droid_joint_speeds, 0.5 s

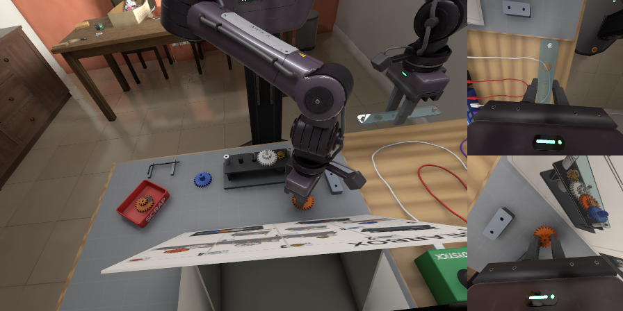R joints 87 -12 -115 47 -69 14 98, 542 64 30, 0 0 -100, 81 -59 0, 22. L joints 124 63 -132 122 -73 7 59, 397 287 140, 0 -1 -100, -100 -8 0, 29. Torso joints 731. Base. Camera 831 -26 523, -66 -13 -74, -4 99 -14

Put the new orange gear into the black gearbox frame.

[0.07, 0.04, 0.06, 0.09, -0.06, 0.00, 0.02, 1.00, 0.00, 0.00, 0.00, 0.00, 0.00, 0.00, 0.00, 1.00, 0.000, 0.000, 0.000, 0.000]
